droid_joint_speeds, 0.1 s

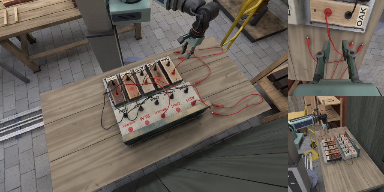R joints 53 91 12 12 -11 -93 -78, 302 -405 967, -17 -8 -98, -42 91 0, 30. Torso joints 696. Base. Camera 14 -905 1606, 5 41 -91, 99 -13 -1

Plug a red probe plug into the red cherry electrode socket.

[-0.66, -0.25, 0.011, 0.011, -0.45, -0.22, 0.73, 0.69, 0.000, 0.000, 0.000, 0.00]
